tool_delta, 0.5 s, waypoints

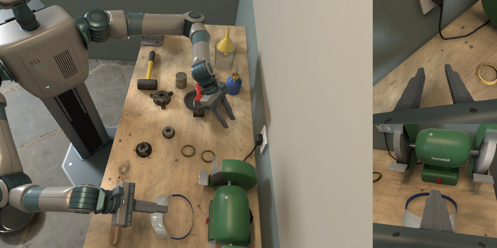R -81 879 269, 82 58 6, 0 10 -99, 0. L 180 923 663, 47 81 -34, -62 3 -78, 42. Camera 1034, 0 82 58, 100 0 0

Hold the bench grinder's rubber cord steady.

R500502605470478511500 L591547563531507456500
